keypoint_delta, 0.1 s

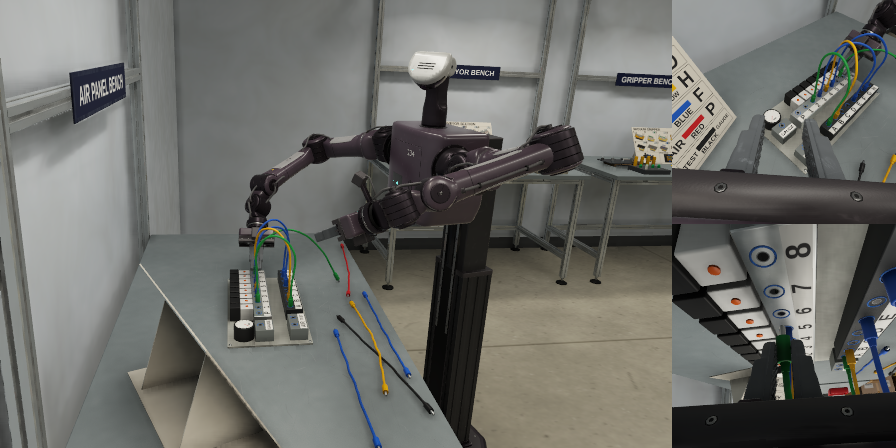R -214 654 1624, 7 73 -68, 100 0 10, 12. L -1 396 1194, -69 47 54, 61 0 79, 33. Base. Camera 742, 2 30 95, 100 -5 0

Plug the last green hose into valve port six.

R500500500512500501488500499 L500500500 B500500500
